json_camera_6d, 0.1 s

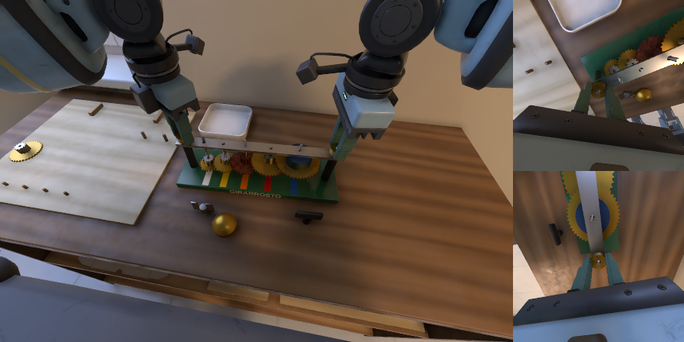R 153 -44 387, 0 61 80, 2 -80 61, 25. L -145 -73 409, 1 61 79, 71 55 -43, 25. Base. Head 9 52. Camera 1196, 0 -61 -79
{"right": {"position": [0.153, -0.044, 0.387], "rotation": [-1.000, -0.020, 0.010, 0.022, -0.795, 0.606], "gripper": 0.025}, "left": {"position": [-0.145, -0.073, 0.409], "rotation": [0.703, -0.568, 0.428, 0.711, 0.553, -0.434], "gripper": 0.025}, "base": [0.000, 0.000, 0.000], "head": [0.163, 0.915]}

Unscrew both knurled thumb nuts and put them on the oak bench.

{"right": {"position": [0.153, -0.044, 0.387], "rotation": [-0.911, 0.323, -0.254, -0.411, -0.725, 0.552], "gripper": 0.013}, "left": {"position": [-0.145, -0.073, 0.409], "rotation": [0.328, -0.753, 0.571, 0.945, 0.256, -0.205], "gripper": 0.013}, "base": [0.000, 0.000, 0.000], "head": [0.161, 0.915]}
